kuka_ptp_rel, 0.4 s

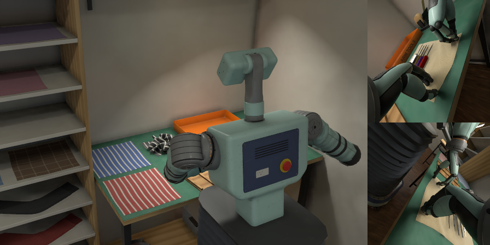R joints -7 54 5 122 114 -93 -34, 312 -311 13, 0 0 -100, 16 99 0, 0, tips 11 39 104, 18 37 104, 3 39 106. L joints 57 0 -75 102 47 -113 107, 320 -170 12, 0 0 -100, -88 47 0, 18, tips 13 -26 104, 18 -57 105, 3 -57 105. Torso joints 198. Base. Camera -899 811 1013, 78 -44 -44, -49 -87 2

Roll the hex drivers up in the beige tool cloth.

L: PTP_REL {A1 0.29, A2 0.05, A3 0.16, A4 -0.47, A5 -0.06, A6 0.65, A7 -0.42}
L: GRIP(7.8)
L: SET_middle({middle_x 0.0, middle_y 1.1, middle_z 0.1})
